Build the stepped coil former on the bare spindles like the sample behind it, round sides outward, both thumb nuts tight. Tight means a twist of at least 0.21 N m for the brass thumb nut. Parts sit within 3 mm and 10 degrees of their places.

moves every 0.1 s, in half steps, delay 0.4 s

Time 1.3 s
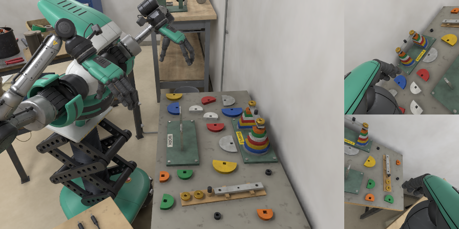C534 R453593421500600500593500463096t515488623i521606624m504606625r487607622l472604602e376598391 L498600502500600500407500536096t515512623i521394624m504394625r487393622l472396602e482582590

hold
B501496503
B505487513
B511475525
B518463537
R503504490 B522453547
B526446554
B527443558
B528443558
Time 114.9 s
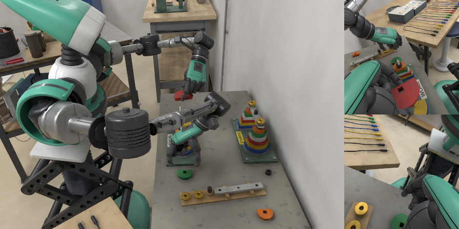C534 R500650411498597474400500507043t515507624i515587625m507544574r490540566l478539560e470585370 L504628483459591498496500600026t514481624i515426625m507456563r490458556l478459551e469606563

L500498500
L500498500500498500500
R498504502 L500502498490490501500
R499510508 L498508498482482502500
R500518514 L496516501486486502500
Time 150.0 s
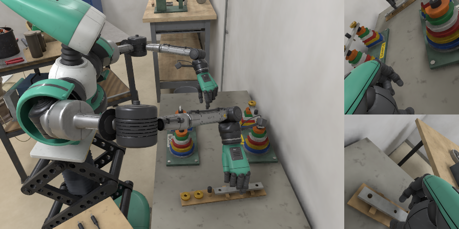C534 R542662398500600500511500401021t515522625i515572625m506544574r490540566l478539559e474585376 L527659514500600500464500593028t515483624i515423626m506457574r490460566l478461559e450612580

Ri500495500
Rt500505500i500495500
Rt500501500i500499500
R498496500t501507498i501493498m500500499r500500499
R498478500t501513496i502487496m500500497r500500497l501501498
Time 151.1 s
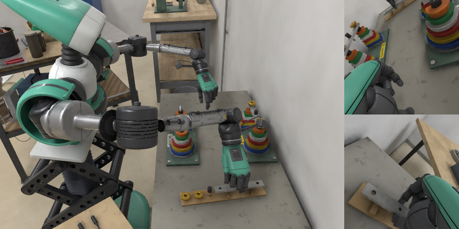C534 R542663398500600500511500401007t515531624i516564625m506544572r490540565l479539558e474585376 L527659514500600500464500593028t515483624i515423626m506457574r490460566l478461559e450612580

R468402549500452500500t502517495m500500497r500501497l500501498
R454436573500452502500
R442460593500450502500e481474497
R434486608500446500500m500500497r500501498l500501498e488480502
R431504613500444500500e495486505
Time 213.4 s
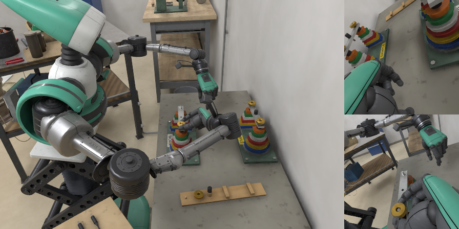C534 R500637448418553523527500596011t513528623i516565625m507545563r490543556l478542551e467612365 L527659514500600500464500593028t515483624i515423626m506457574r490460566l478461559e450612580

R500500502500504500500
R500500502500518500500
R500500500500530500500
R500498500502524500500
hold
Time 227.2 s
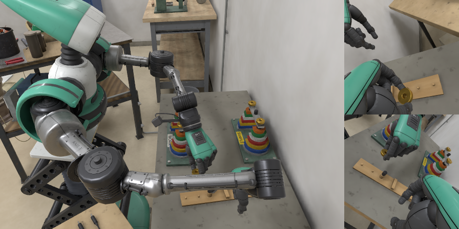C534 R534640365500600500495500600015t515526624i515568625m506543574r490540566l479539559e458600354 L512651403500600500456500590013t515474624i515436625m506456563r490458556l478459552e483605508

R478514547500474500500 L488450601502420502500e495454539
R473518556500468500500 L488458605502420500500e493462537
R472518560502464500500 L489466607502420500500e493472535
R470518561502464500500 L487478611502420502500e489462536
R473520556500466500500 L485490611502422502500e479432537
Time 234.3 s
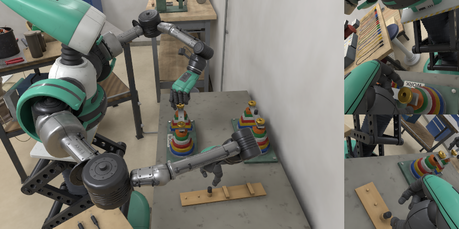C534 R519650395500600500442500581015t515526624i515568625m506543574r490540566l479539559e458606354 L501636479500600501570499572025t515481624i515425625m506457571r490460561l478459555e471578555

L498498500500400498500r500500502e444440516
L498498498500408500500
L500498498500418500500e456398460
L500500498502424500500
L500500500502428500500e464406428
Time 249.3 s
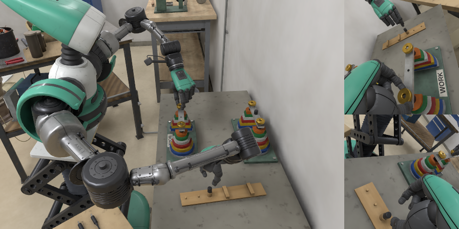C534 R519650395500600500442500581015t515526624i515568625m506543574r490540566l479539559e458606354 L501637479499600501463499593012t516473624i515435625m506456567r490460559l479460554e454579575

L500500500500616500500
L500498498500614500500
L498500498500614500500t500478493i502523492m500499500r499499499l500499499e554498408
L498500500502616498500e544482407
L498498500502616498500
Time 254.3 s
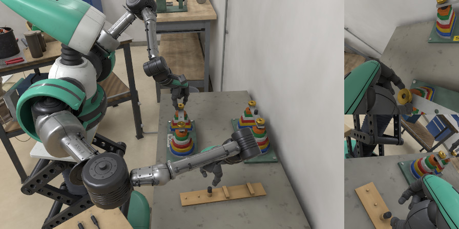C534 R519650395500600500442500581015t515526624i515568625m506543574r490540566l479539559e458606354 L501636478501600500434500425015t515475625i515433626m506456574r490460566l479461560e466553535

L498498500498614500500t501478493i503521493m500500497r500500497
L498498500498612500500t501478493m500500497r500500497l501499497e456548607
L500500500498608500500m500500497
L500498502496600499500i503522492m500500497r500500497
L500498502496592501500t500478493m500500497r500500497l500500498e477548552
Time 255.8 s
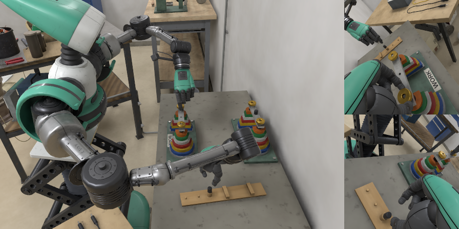C534 R519650395500600500442500581015t515526624i515568625m506543574r490540566l479539559e458606354 L501637479500600501504499600012t517473624i515435625m507456564r490459557l479460552e458587574

L502498500500616500500e550492408
L502498498502616502500e541484405
L502498498502614502500t498479493r500499500e532482411
L502498498502608500500e518458423
L500500498500586500500e506444441
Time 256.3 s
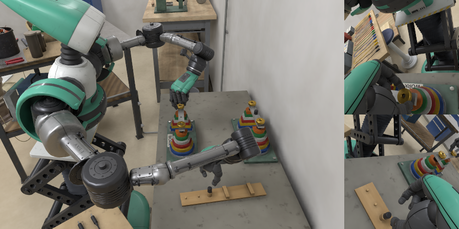C534 R519650395500600500442500581015t515526624i515568625m506543574r490540566l479539559e458605354 L501637479501600500587499549012t517472624i515434625m507455563r490458556l478458551e474592556

L500498498502560500500t499485496i503516495e498448458
L500498498502534502500t500496499i501505499
L500500498500512502500t501501500i500499500
L500500498500482500500t501501500i500499500
L500498498500452500500t500502500i500498500e495498521
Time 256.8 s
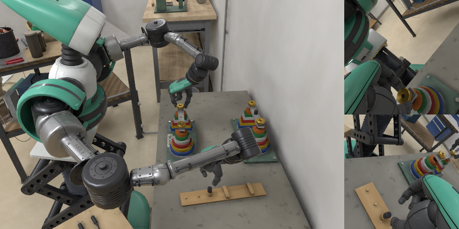C534 R519650395500600500442500581015t515526624i515568625m506543574r490540566l479539559e458606354 L501637479501600500593499463012t515472624i515434625m507455563r490457556l478458551e480584537

L498498500500420500500t500502500i500499500
L498498500500398500500t500507500i500495500m500501502r500501502l500501501e481500565
L500500500500388500500t499506500i500494500m500501506r500502503l500501503
L500500500500386502500i500495500m500502507r500502507l501502504e463492584
L498498500500384502500i500498500m500501507r500500504l501501505
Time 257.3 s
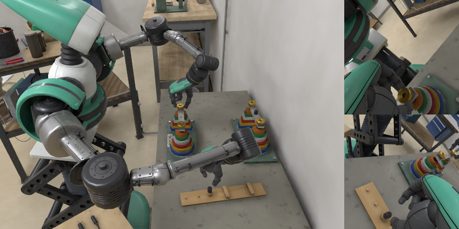C534 R519650395500600500442500581015t515526624i515568625m506543574r490540566l479539559e458605354 L501637479500600500597500475016t516475624i515431626m507455563r490457556l478458551e480581536

L498498500500384500500m500500505r500501503l500501503e444488589
L500498502500386500500m500499504r500500502l500500502
L498498502498386500500l500500502e433476572
L498500500500386500500r500500502
L500498498500388498500r500500502l500500502e435452539
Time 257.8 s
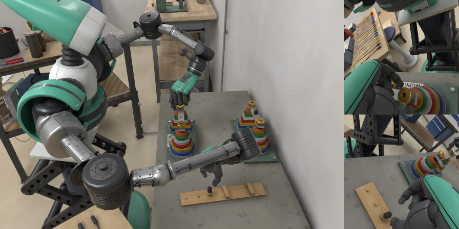C534 R519650395500600500442500581015t515526624i515568625m506543574r490540566l479539559e458606354 L501637479500600501573499569024t515481624i515425626m507457571r490459562l479460556e472580554

L500498498500400498500e444436516
L498498498498412498500r500500502
L498498500500420500500r500501501l501500501
L498498500500426500500e470424462
L500498500502428500500e485452468
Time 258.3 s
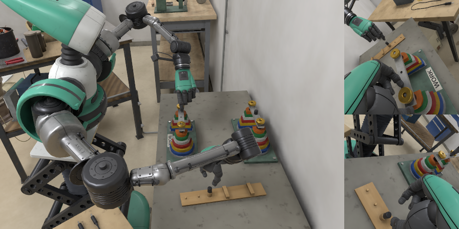C534 R519650395500600500442500581015t515526624i515568625m506543574r490540566l479539559e458606354 L501637479499600501481499598025t515481624i515425626m507456574r490459565l478461558e456572570

L500500498502428500500e507482477
L500500500502416500500e528504480
L500498500500404500500e549518473
L502498498500394500500e566522452
L502498498500388500500t500499500i500503500
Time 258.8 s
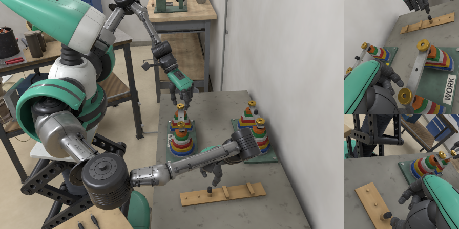C534 R519650395500600500442500581015t515526624i515568625m506543574r490540566l479539559e458606354 L501637479500600500423500564025t515481624i515425626m507456574r490460566l479461559e447555565

L500500498502386500500t500495500i500506500
L498500500504386499500i500506500
L498500500502404500500i500506500e530486407
L498500500502426500500t499496500i500506500
L498500500502456502500i500506500
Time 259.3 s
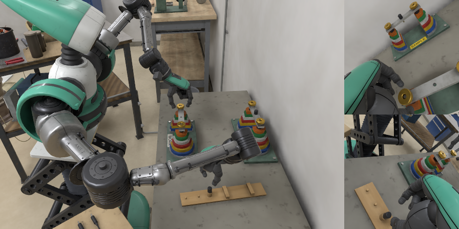C534 R519650395500600500442500581015t515526624i515568625m506543574r490540566l479539559e458606354 L501636479500600499402499479024t515480624i515426626m507456574r490460566l479461559e459557554

Lt500501500i501506500
L498500500t501494499i501508498
Lt502485496i502516494m500500497r500500497l500500498
Lt503476493i504524491
L498500500498516500500t503468488i505531486m500500497r500500497l501500497
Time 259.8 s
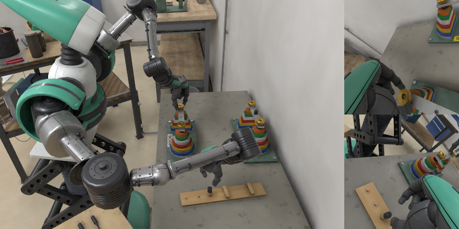C534 R519650395500600500442500581015t515526624i515568625m506543574r490540566l479539559e458605354 L501636478501600500434501425015t515475624i515433626m507456574r490460566l479461559e466554535

L496500503498538500500i505531486m500500497r500500497
L498500502498566500500t503468488i504532485m500500497r500500497l501500498e480502557
L498500502500588500500m500500497r500500497l500500498
L498500502500600500500m500500497r500500497l500500498e467520595
L496500503498604500500t502468487m500500497l500500498
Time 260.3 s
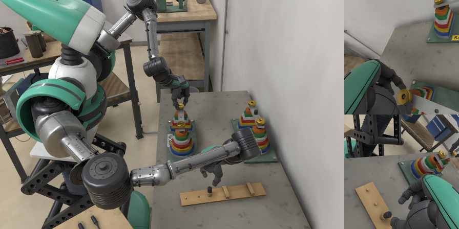C534 R519650395500600500442500581015t515526624i515568625m506543574r490540566l479539559e458606354 L501636478500600500430500429012t516473624i517436625m507456571r490460563l479461557e466554535

L497500505498606500500m500500497r500499497l500499498e458544603
L499502504498604500500
L499500504500600500500m500499497l500499498
L499500504498592500500e473546554
L501500504498588500500t500469488r499499499l500499499
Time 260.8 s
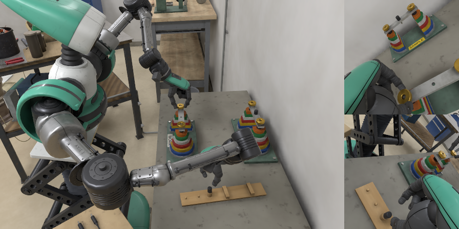C534 R519650395500600500442500581015t515526624i515568625m506543574r490540566l479539559e458606354 L501636478500600499400500502012t517473624i516436625m507456566r491460559l479460554e459558555

L500500502498588498500e501566534
L500500502498588498500e518594528
L503500504498592500500i506532485r500498499l500499499
L503500504498596500500
L503500504498600500500
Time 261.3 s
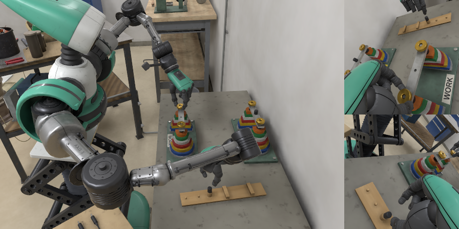C534 R519650395500600500442500581015t515526624i515568625m506543574r490540566l479539559e458606354 L501637478499600501429499571012t518473624i515436625m507455563r491459557l479459552e452569572

L505500503498600500500
L504500501498584500500t498469488
L504500501498560500500t498475491i505527489e534510465
L504500501498536500500t499490497i502511497
Lt500501500i500499500
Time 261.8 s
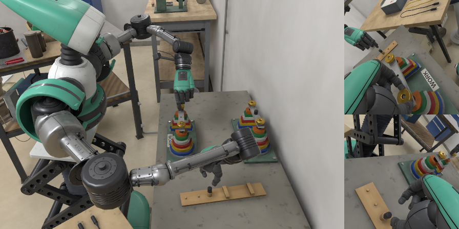C534 R519650395500600500442500581015t515526624i515568625m506543574r490540566l479539559e458606354 L500637479500600501513499599012t518472624i515436625m507455563r490457556l478458551e459586572

L504500499500488500500i500499500
L502500500500462500500t500502500i500499500
L502500500500432500500t499502500i500499500e463486537
L500500502502412502500t499505500i500496500m500500501r500501501l500501501
L498498502500404500500t498507500i500492499m500501505r500502504l500502503
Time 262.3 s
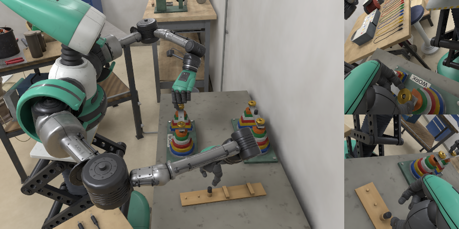C534 R519650395500600500442500581015t515526624i515568625m506543574r490540566l479539559e458606354 L501637479500600500548500587014t519474624i515434626m507455563r490457556l478458551e467589565

L498498500500404500500t498505500m500501506e455466528
L500498498500406500500t498502500i500496500m499500506r500501507l501502505
L500498498500408500500m499500506r500501505
L500498498500410500500i500501500m499500505r500500504
L500498500500408500500t499500500i500501500m500501504r500500502l500500502
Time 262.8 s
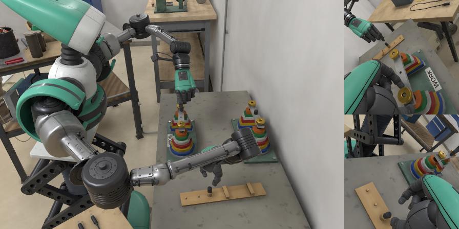C534 R519650395500600500442500581015t515526624i515568625m506543574r490540566l479539559e458606354 L501637479500600500482500598023t517480624i515427625m507456565r490459558l478459552e458586574

L500500500502404500500m500500502r500500502e525454460
L502500500502400500500l500500502
L502498498502398500500
L500498500502396500500r500500501l500500502e550454408
L500498500502394500500
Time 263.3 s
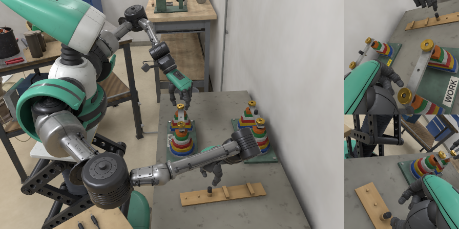C534 R519650395500600500442500581015t515526624i515568625m506543574r490540566l479539559e458606354 L501637479499600500416500554025t515481624i515425625m506457573r490459564l479461557e454577574

L500500500502394500500
L500500500502402502500t500497500i500504500l501500500e537484406
L498500500502424502500t500496500i500505500
L498500500502450502500t500496500i500505500
L498500500502472502500t500496500i500505500
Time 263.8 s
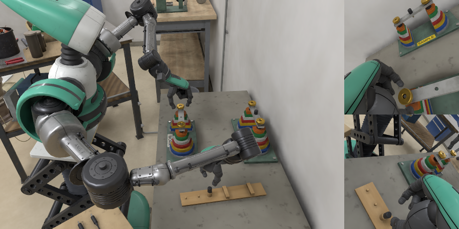C534 R519650395500600500442500581015t515526624i515568625m506543574r490540566l479539559e458606354 L501636479500600499406500466025t515481624i515425625m506456574r490460566l478461560e465565555

L498500500502492502500t500497500i500505500
L500498500500520500500t500497500i500505500
L500500500500548500500t500497500i500505500
L500500500500576500500t500496500i500501500e475500564
L498500500498594500500t500492498i501510497r500500499l500500499
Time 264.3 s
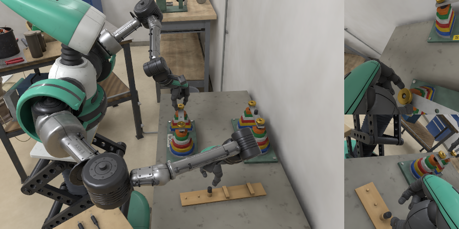C534 R519650395500600500442500581015t515526624i515568625m506543574r490540566l479539559e458606354 L501637479500600500434500425018t515476624i515431625m506456574r490460566l479461560e471563540

L498498502498602500500t501479494i503521492m500500497r500500497l500500498
L498498502498604500500t502469488i505532486l500500497e451534598
L498498500498604500500t502469488i506532486m500500497r500500497
L498498500498602500500t501468488m500500497r500500497l501500497
L500498500498600498500i504532486m500500497e458544562
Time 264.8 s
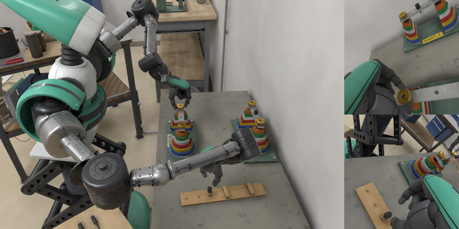C534 R519650395500600500442500581015t515526624i515568625m506543574r490540566l479539559e458606354 L501637478500600500404500473013t516474624i515434625m506456574r490460566l479461559e467564551

L500498500498596498500m500500497r500500497l501499498
L500498500496592501500m500500497r500500497l500500498
L500498502496592501500
L500498502498594500500t503469487m500500497r500499497l500500498e517548504
L500498502498596500500
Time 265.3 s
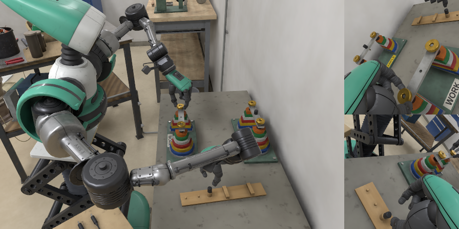C534 R519650395500600500442500581015t515526624i515568625m506543574r490540566l479539559e458606354 L501637479500600501419499559012t516473624i516435625m506456569r491460561l479461555e455575572

L500498500498600500500i505533485m500500497r499499498
L500498500498602500500t503470488m500499498r499499499l500499499
L500498500498588502500e550520453
L502498500498566502500t502471489i505531486
L500498500498542502500t500485496i502516495
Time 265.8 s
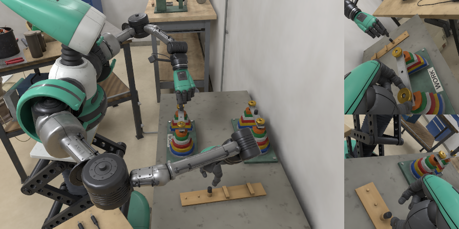C534 R519650395500600500442500581015t515526624i515568625m506543574r490540566l479539559e458606354 L501637479500600501490499599011t516472624i516435625m506456565r491459557l479460552e457585575

L500498500500522500500t499500500i499500500m500501500l500501500
L500498500500496502500t499501500i499499500
L500498500500468502500t499501500i500498500e484488516
L504500499506446517500t500501500i501498500
L508500499512434541500t500503500i501497500
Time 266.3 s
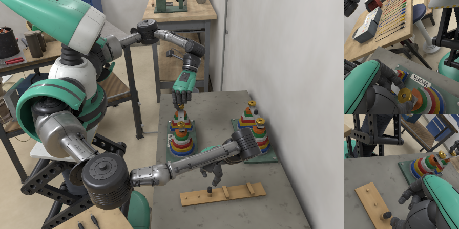C534 R519650395500600500442500581015t515526624i515568625m506543574r490540566l479539559e458606354 L501637479500600500548500588013t517473624i515434625m506455563r490458557l479459552e467591566

L512502500511430563500t500509500i501492500m500500505r500501504l501500503
L514506502505434576500t499508500i500493500m500501507e509516493
L515508506493438584500t499505500i499496500m500500509l500499504e502528502
L512508511483440583500t499501500m500500506r500501505l500501504e490558517
L506508513478434572500m500500504l500501504e462582544
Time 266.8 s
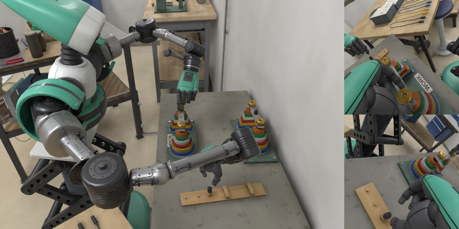C534 R519650395500600500442500581015t515526624i515568625m506543574r490540566l479539559e458606354 L501637479480598502512501599018t516476624i516430626m506456563r490458557l478460552e465589567

L500508514477428554500m500500502r500500504l501501503e430574566
L496504515482416531500r500500502
L490504514492406513500r500500502l501500501
L487500510499410504500r500500501l500500501
L487498506500426500500
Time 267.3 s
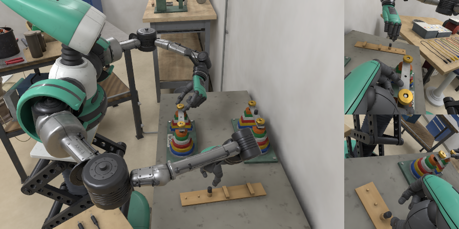C534 R519650395500600500442500581015t515526624i515568625m506543574r490540566l479539559e458606354 L502639479431562463453500588026t515482624i515425626m506457573r490460564l478461558e463601570

L492496501498452498500
hold
L502498500
hold
Lt500499500i500502500
